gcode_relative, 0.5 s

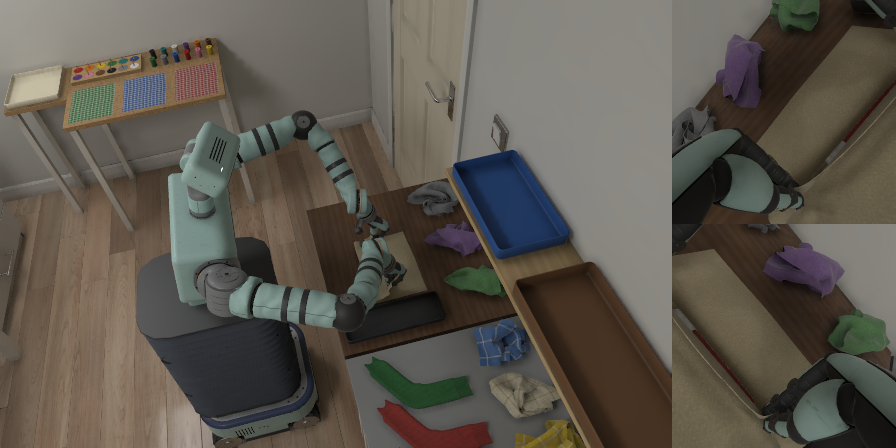R 543 -114 800, -26 -1 -96, 96 6 -26, 0, tips 13 34 105, 20 39 105, 5 40 106. L 543 63 799, -26 2 -97, -97 5 26, 0, tips 11 -34 105, 14 -43 106, 4 -39 106. Base. Camera 284 -1055 2262, 8 64 -76, 97 -22 -9

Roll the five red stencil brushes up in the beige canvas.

T1 G91 G1 X12.2 Y-0.2 Z-6.0 A-1.0 B8.8 C-1.3 S0.0
T2 G91 G1 X14.1 Y0.3 Z-6.4 A0.4 B8.4 C0.6 S0.0
